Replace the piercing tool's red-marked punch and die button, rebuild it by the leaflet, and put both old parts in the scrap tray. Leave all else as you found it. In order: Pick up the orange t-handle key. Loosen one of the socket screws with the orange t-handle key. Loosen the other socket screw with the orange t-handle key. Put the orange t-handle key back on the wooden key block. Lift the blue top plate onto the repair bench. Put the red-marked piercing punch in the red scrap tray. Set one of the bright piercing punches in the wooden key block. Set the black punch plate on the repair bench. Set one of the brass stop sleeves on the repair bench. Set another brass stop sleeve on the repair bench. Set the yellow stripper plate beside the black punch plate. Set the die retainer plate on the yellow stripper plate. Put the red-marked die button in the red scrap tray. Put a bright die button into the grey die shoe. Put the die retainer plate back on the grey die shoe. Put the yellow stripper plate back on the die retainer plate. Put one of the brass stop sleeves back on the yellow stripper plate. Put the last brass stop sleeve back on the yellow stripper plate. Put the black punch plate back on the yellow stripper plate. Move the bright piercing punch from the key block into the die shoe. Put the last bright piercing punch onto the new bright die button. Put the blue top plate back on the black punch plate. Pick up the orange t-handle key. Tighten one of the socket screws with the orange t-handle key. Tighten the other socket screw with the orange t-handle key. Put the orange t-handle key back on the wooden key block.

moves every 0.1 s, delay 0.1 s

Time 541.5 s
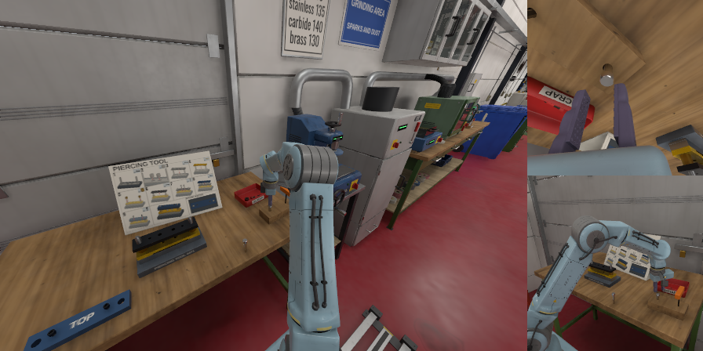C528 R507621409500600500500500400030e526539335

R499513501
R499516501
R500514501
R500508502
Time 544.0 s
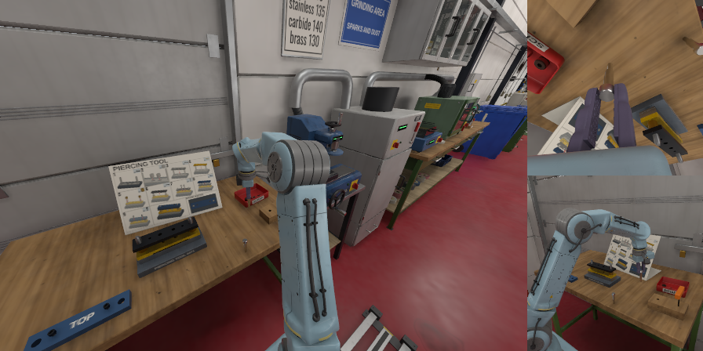C528 R485604398501600500514500401017e518533326

R454491476500492501500
R454490476500492500500
R452490476500492500500
R453490476500492500500
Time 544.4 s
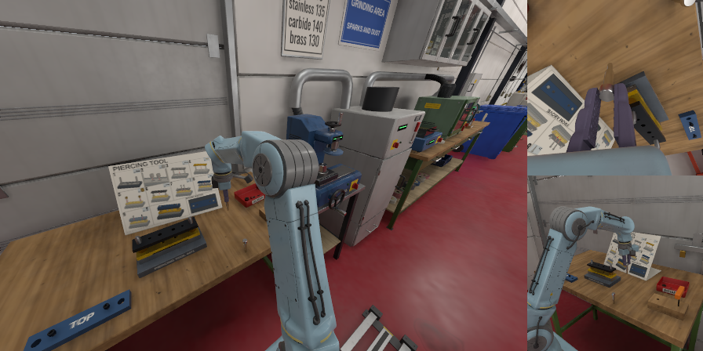C528 R462599385500600500528500404017e511531322

R453490477500492500500
R453490476500492500500
R454490476500492500500
R453490476500491501500
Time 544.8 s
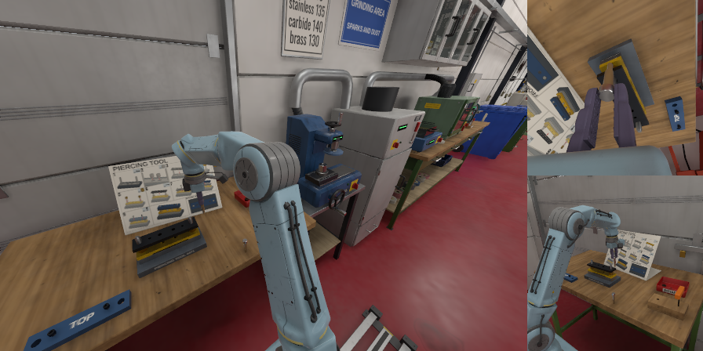C528 R441595375501600501539500408017e503532321

R453491477500492501500
R453490476500492500500
R455493477500492500500e474512505
R461505480500493500500
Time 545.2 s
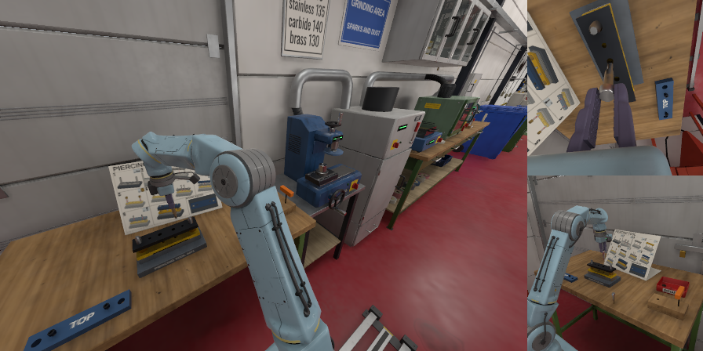C528 R421591364500600501551500414017e492536321

R468518485500495500500
R481522491500497500500
R493519497
R500510499
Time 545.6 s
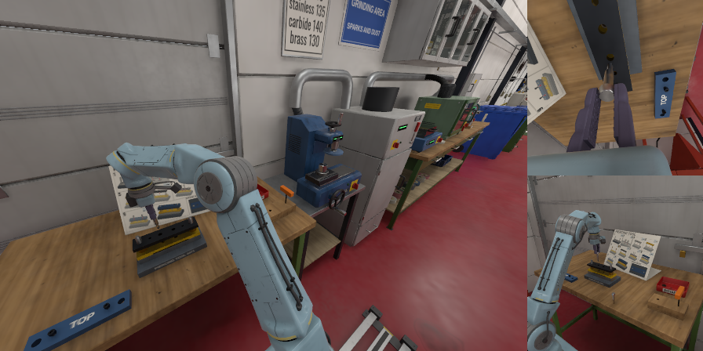C528 R410598358501600500556500417017e484541323

hold
R500500500
hold
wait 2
R500507500501500501500
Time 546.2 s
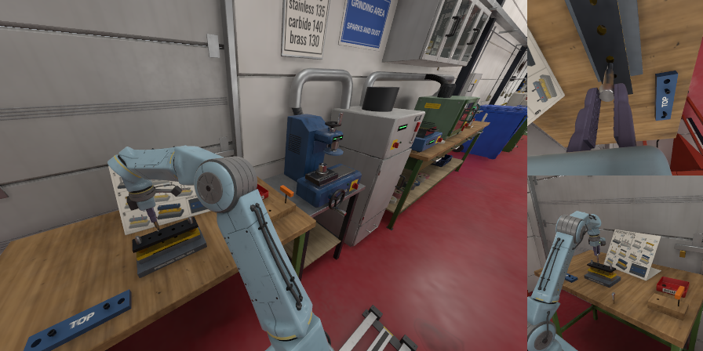C528 R410600358500600501556500417017e483541323

R499515500
R499520500501499501500
R499522501
R500526501
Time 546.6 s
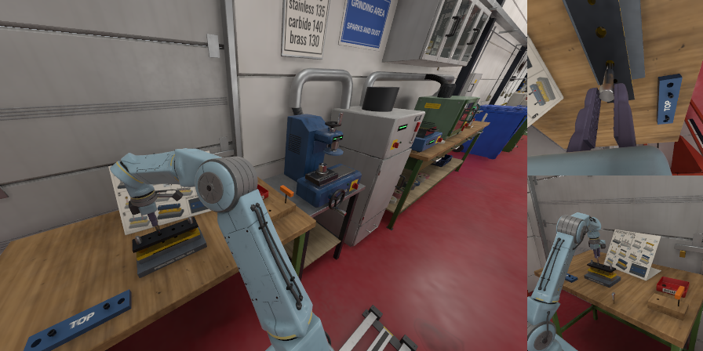C528 R409604358499600501556502417017e484541324

R500528500
R500523500
R500515500
R500508500
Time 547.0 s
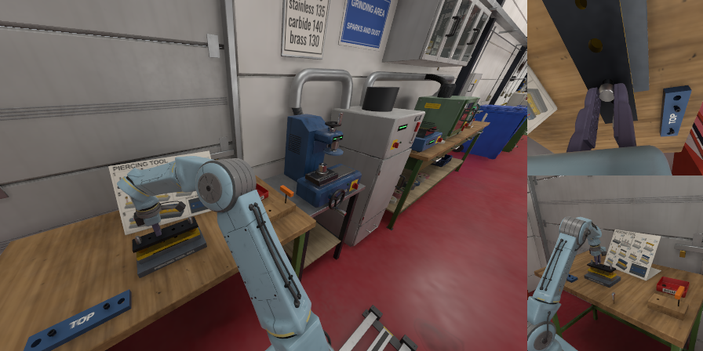C528 R409616358499600502557502418017e482543326

hold
hold
R500501500500500500510
R500500500
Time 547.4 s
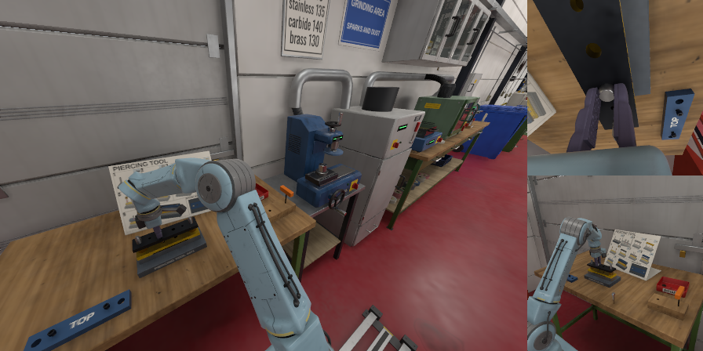C528 R409618358499600502557502418017e482544327

hold
hold
hold
R501493500
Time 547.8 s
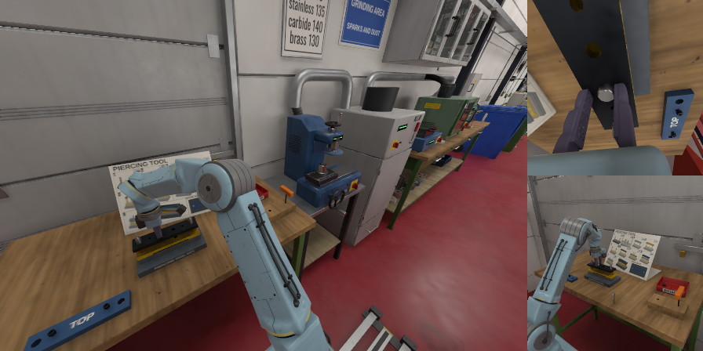C528 R409618358499600502557502418027e482543327

R504486499500500500503
R516484499
R530488500
R542496501499500500500
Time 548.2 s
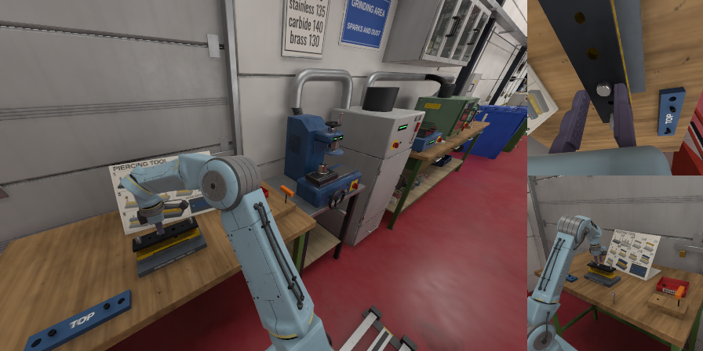C528 R414613358499600502557503418030e485541325

R547503501
R549506501
R550507500500500499500
R550508500
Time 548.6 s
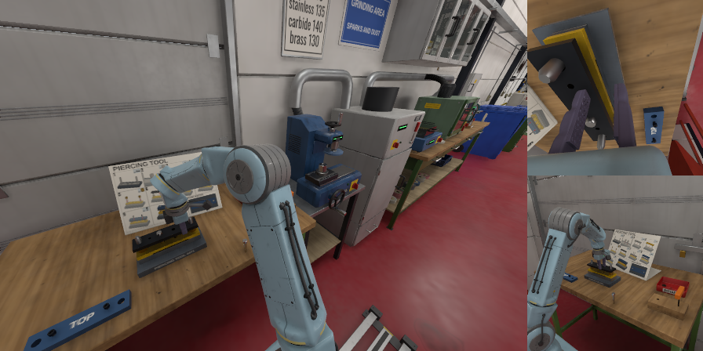C528 R435614358499600501557502418030e499533320

R550508501
R551508501
R550508501499500499500
R550508501
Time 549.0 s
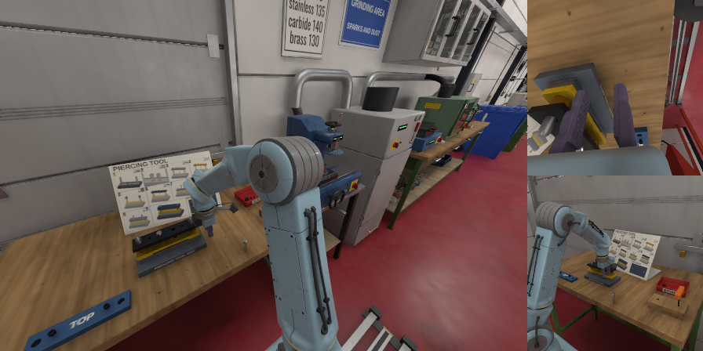C528 R454617359499600501557502418030e510527312

R549508501
R546508501
R542507501
R532505500
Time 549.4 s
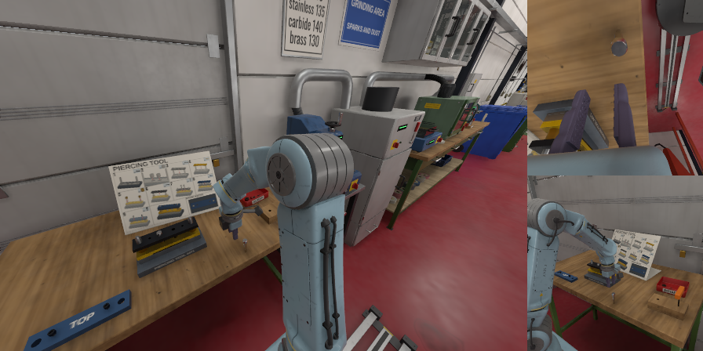C528 R478621360500600501557501418030e517524306

R521503500
R510502500
R503501500
hold
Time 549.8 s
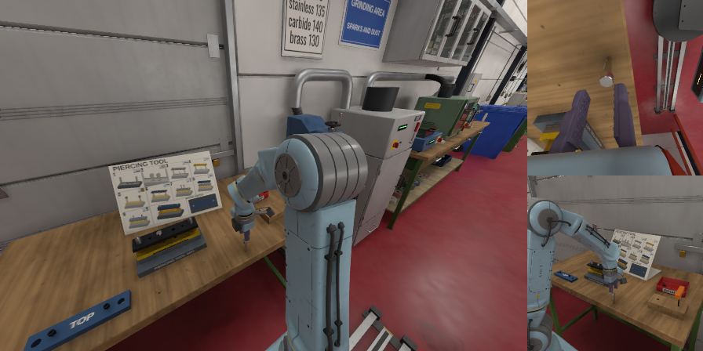C528 R486623360500600500557501418030e520523303

hold
hold
R499506500500500500497
R499513501
R498515502
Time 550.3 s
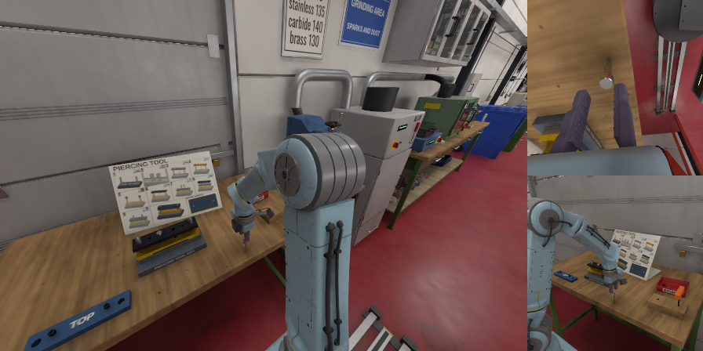C528 R485624360500600500557501418027e520524304

R498514501
R499509500
hold
hold
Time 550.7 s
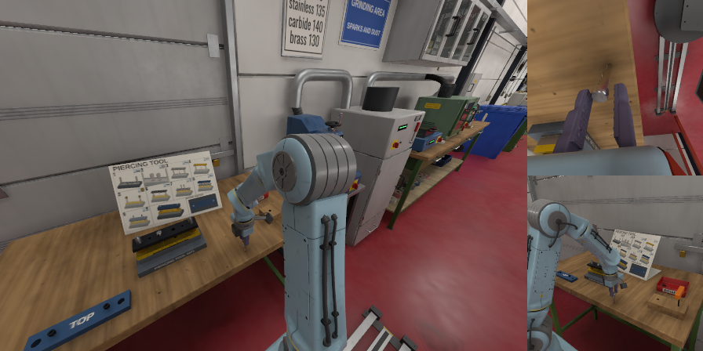C528 R485629360500600500557500418027e519525308

R500499501500500500473
hold
R500500500
hold
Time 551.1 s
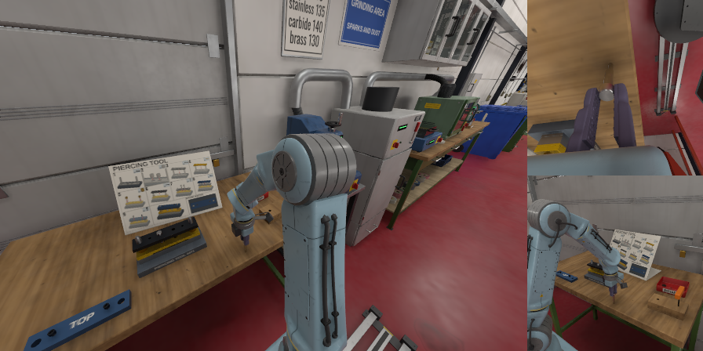C528 R485629360500600500557500418017e519525308

hold
hold
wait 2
R499493500
R495484500
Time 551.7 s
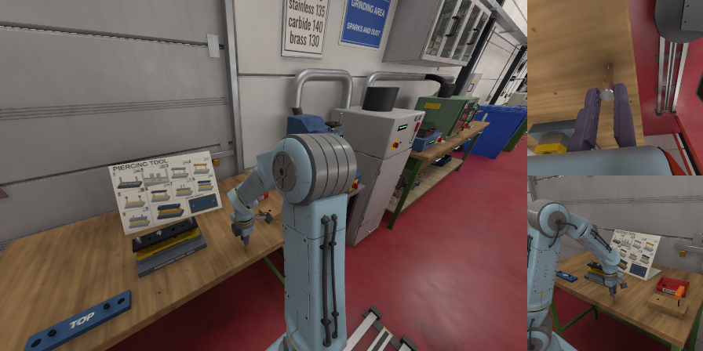C528 R485629360500600501557501418017e519525308

R482475501
R469471502
R459473503
R453476503e491505514
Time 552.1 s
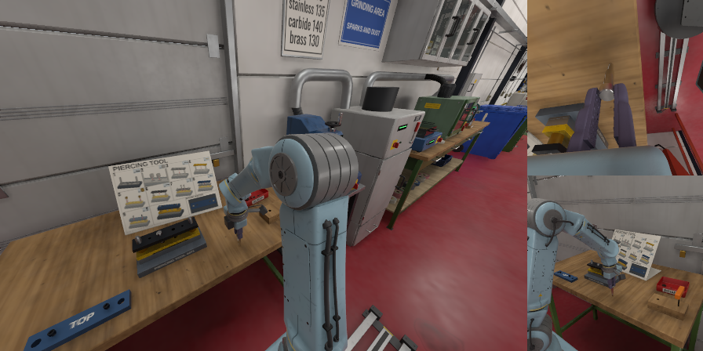C528 R477619361500600500557500418017e518524305

R451479504e488507519
R451481504
R450482503
R449481503
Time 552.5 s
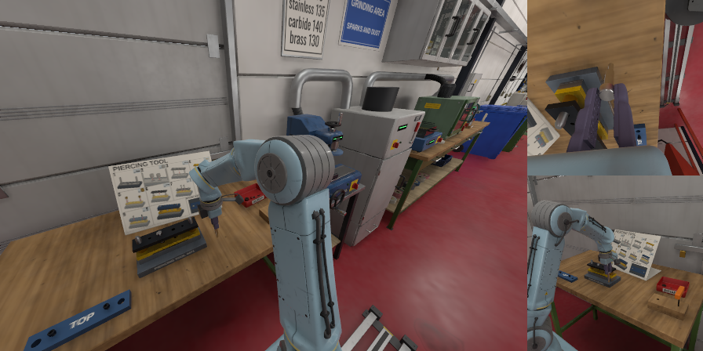C528 R456610362500600500557500418017e512527312

R450481504
R450482504
R451485504
R456489503
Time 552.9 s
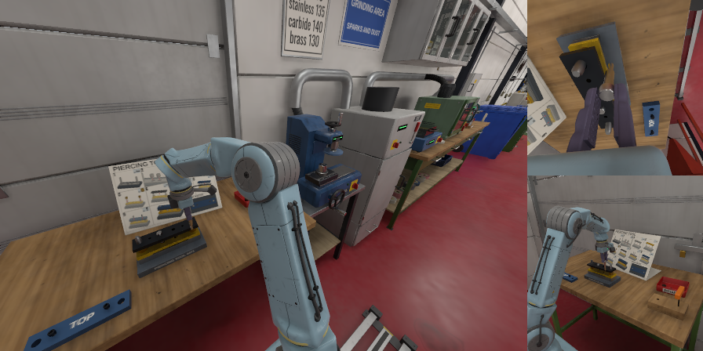C528 R434601363500600500557500418017e501533320

R467496502
R480502501
R492502501
hold
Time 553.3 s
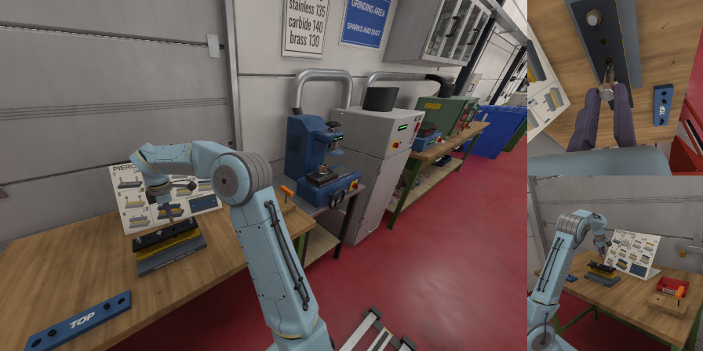C528 R419599364500600500557500418017e490539325

hold
R500500500
hold
R500504500500500499500
R500511500501500497500
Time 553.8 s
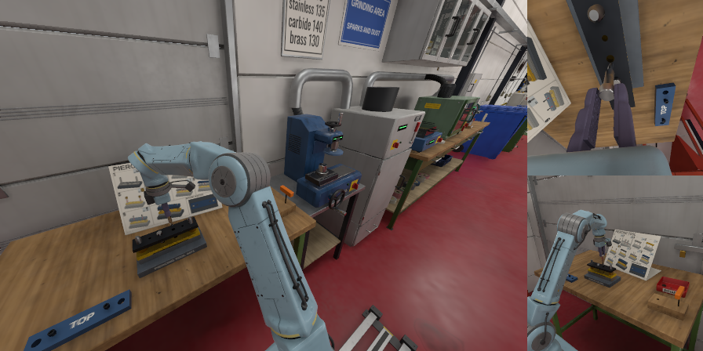C528 R418599364500600501557500418017e490539325

R500518500502500497500
R500521500
R500524500501500499500
R499527501
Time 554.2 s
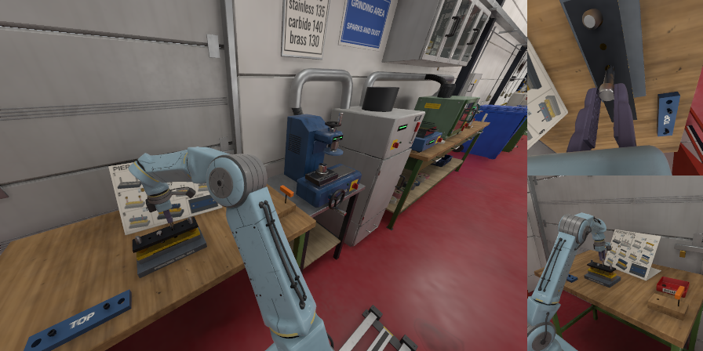C528 R418607364503600502557500418017e488540326

R499525500
R500520500
R500512500
hold
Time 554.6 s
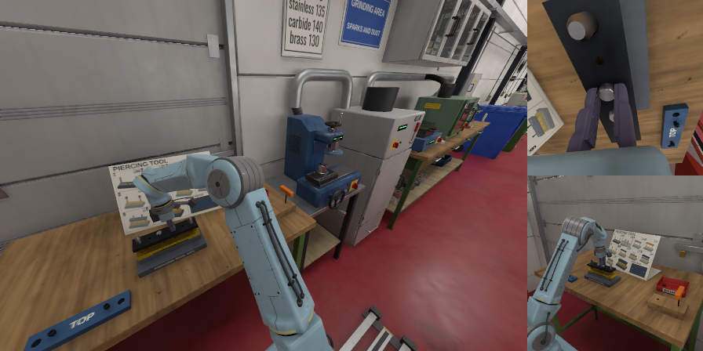C528 R418617364504600503557500418017e487542329

hold
R500501500499500500510
hold
hold
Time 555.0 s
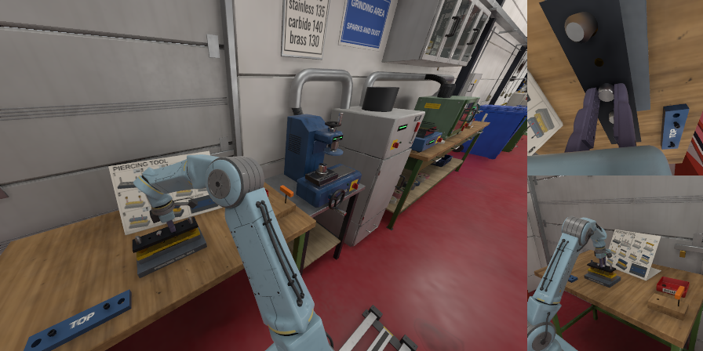C528 R418618364504600502557500418022e487543329

hold
R500499500
hold
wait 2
R501494500
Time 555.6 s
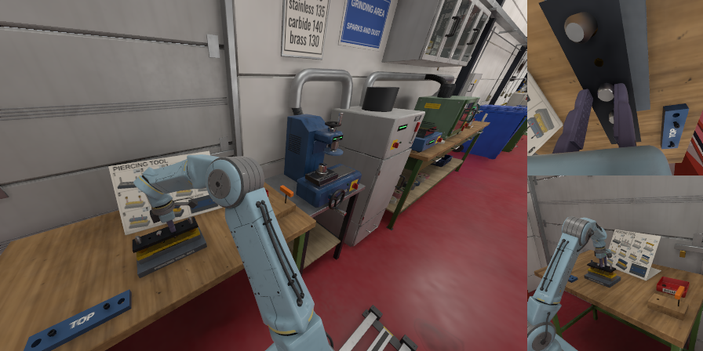C528 R418618364504600502557500418027e487543329

R501488498500500500518
R499482493500500501500
R497480488499500502500
R496484486498500503500
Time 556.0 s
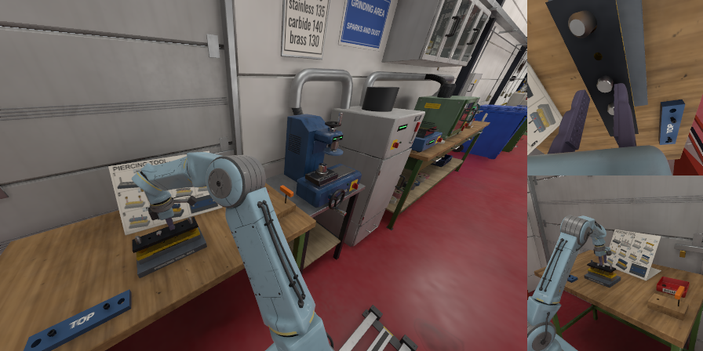C528 R419614364504600502557500418030e488541327

R497492487
R498498492499500501500
hold
hold
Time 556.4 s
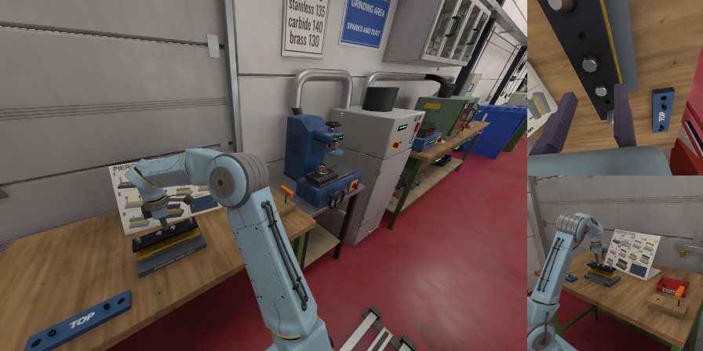C528 R417609358501600500557500418045e489539324

hold
hold
R502503506499500500484
R503507511498500500500
R504513515498500499500
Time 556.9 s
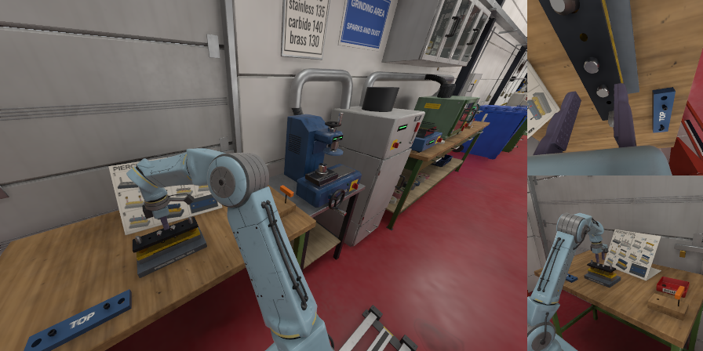C528 R418609360500600499557499418036e489539325

R504517515498500499500
R502517511
R500514504
R499508500
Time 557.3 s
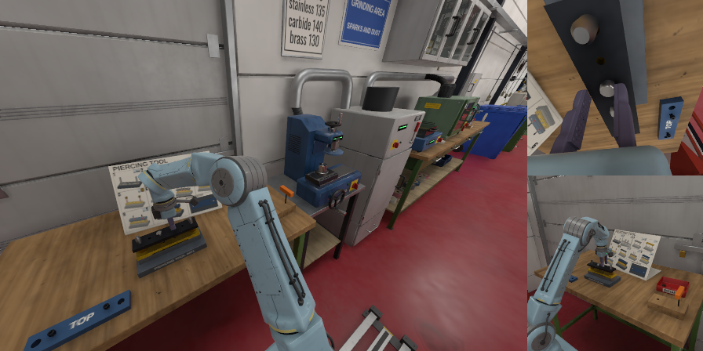C528 R419616365501600497557497418029e488543330

R500504500500500500471
hold
hold
hold
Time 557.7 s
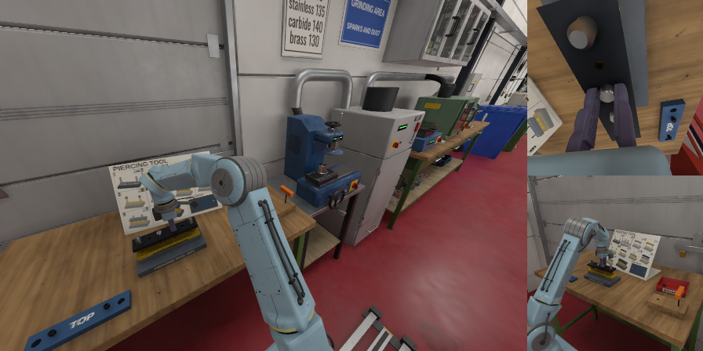C528 R419617365501600497557497418017e488543331

hold
hold
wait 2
R500499500
R500497500
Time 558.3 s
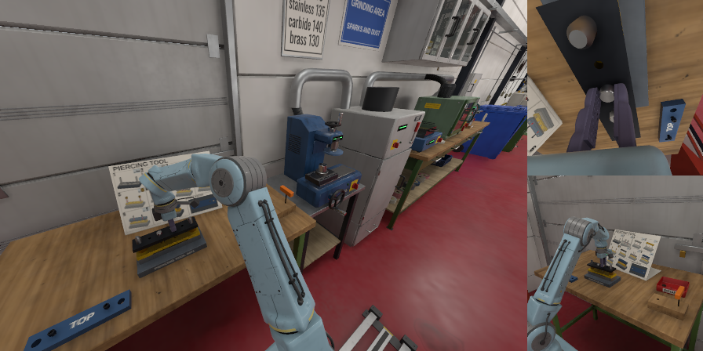C528 R419617365501600497557497418017e488543330

hold
R500499500501500501500
R499501500502500501500
R500500500502500500500
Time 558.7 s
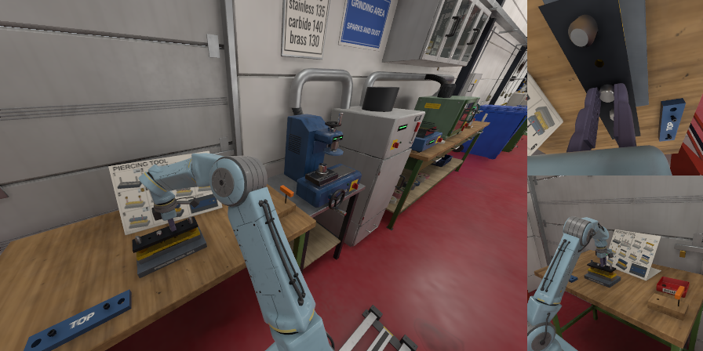C528 R419617365500600498557498418017e488543330

R500500500502500500500
hold
R500503500
R500505500
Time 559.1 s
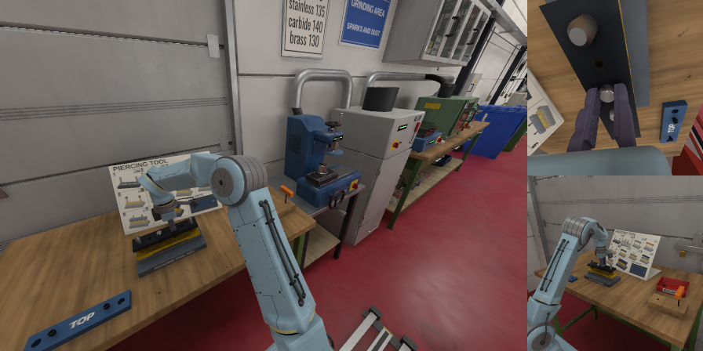C528 R419617365500600500557500418017e488542329

hold
hold
hold
R500501500500500500511
hold
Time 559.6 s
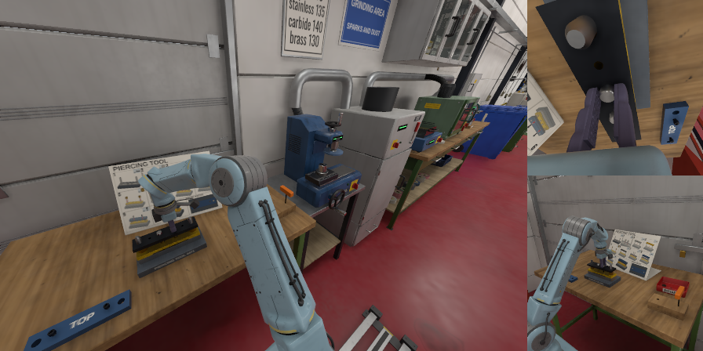C528 R419618365500600500557500418017e488542330

hold
hold
hold
hold
R500494499
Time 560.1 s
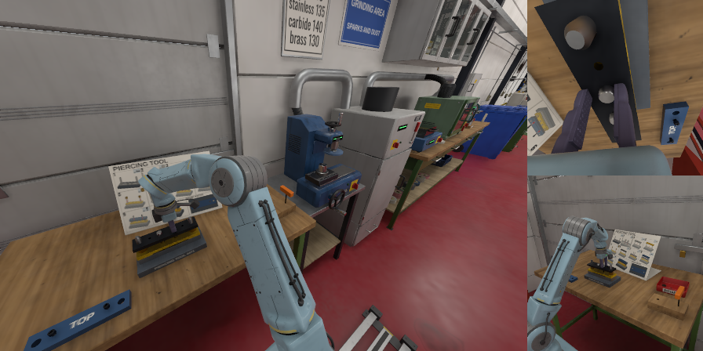C528 R419618365500600500557500418028e488542330

R500487498500500500517
R499479493
R497478488
R496484485
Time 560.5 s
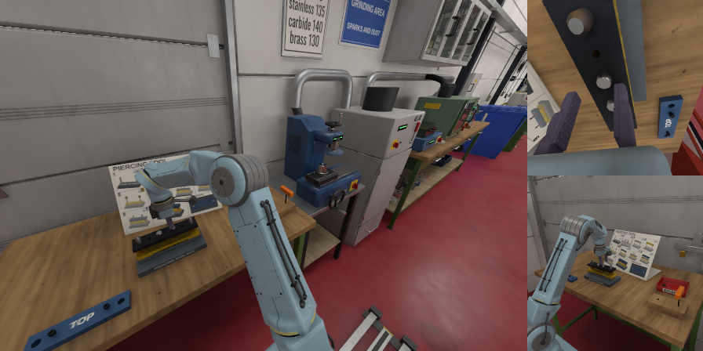C528 R418612362500600500557500418045e489541327

R497492487
R498498492
hold
hold
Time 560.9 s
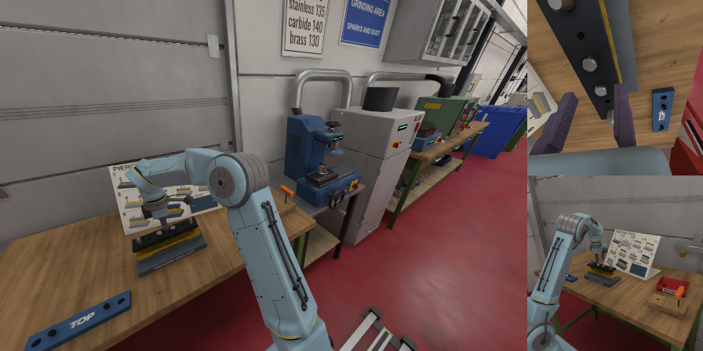C528 R417608358500600500557500418045e489539324

hold
R497496495
R493493488500500500521
R487494477
R482499467e493499492
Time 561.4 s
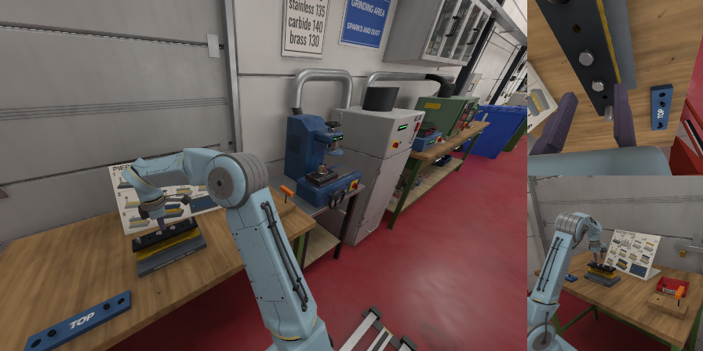C528 R416607356500600500557500418045e489538323

R478503460
R476505457
R475506456
R476506456
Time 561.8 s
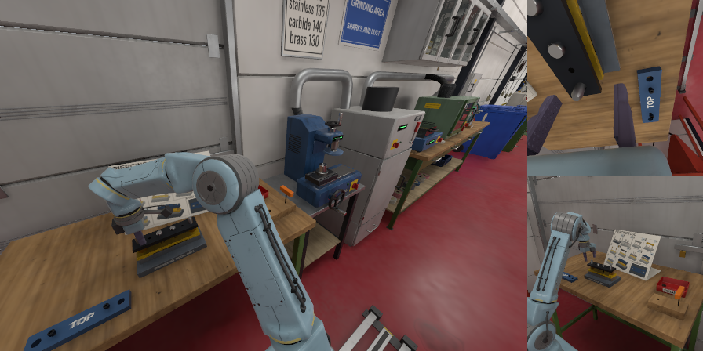C528 R407607339500600500557500418066e484538318

R476506456499500501500
R475507456
R475509457
R476513458
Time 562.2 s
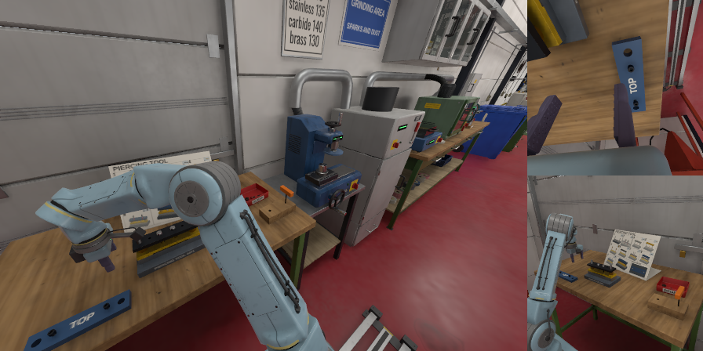C528 R398610322500600500557500418066e476540313

R478519461
R481527465
R486534474
R491537483500501500500
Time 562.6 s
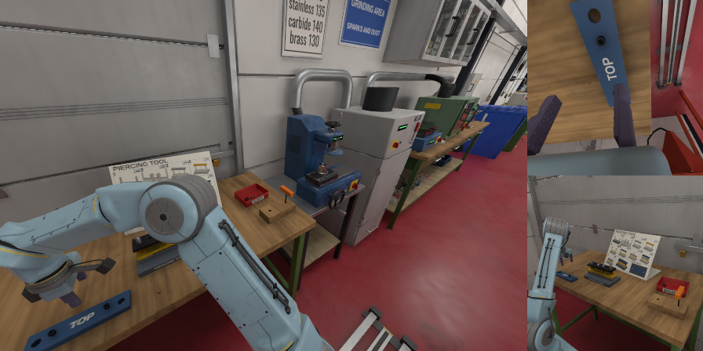C528 R387619302500600500557500418066e466544308

R495530492
R498520497
R500509500
hold
